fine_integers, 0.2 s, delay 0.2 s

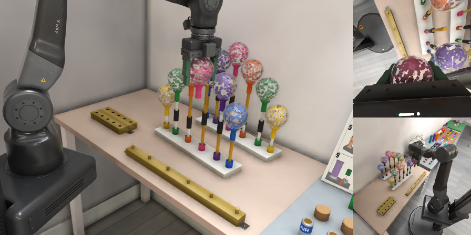R 373 -362 340, -1 0 -100, 83 -55 0, 81. Base. Camera -518 -669 661, 83 35 -43, 41 -91 4
37279,-36229,34012,-27665,-14869,88,8117,0,0,0

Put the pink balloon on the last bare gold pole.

45453,-34788,38399,-27798,-14557,40,7785,-5,-3,0
